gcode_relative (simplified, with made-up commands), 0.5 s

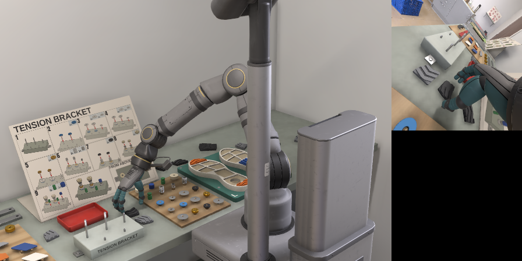R 391 240 29, 0 0 -100, 0 100 0, 56, tips 12 5 104, 18 74 106, 3 74 105. Base. Camera -881 988 844, 73 -58 -37, -63 -78 -4

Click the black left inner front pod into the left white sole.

G91 G1 X0.4 Y0.7 Z-5.8 A0.0 B0.0 C0.0 S52.6
M100 (thumb) -0.1 2.3 0.0
M100 (index) 0.0 -1.8 0.0
M100 (middle) 0.0 -3.4 -0.2
